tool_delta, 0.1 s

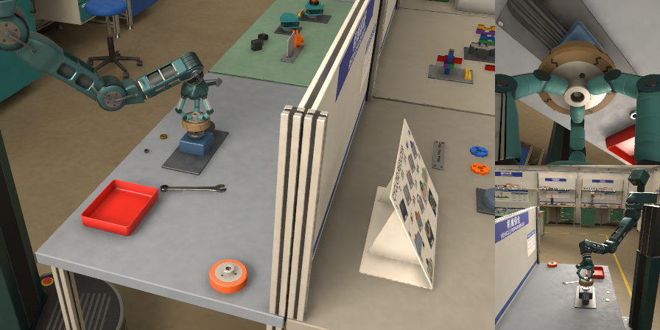R -164 928 1687, 0 100 0, -4 0 -100, 24, tips 0 -21 136, 18 10 136, -17 10 136. Base. Camera 1059, 1 55 83, 100 -2 0

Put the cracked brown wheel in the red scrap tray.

R500500469500500500486t500510493i486492490m515491488 B500500500
